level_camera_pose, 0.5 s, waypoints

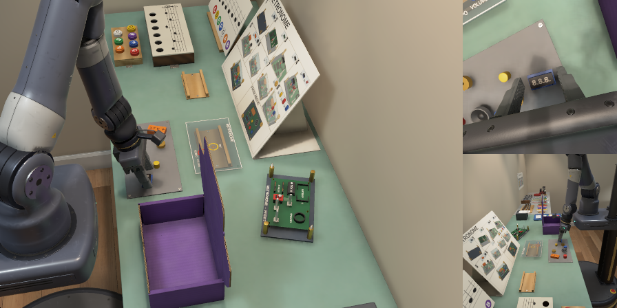R -184 1017 916, 28 96 2, 6 1 -100, 52. Base. Camera 1054, 2 71 70, 100 -3 0
R454754479528596502506501400052 B500500500

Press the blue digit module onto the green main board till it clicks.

R454752479
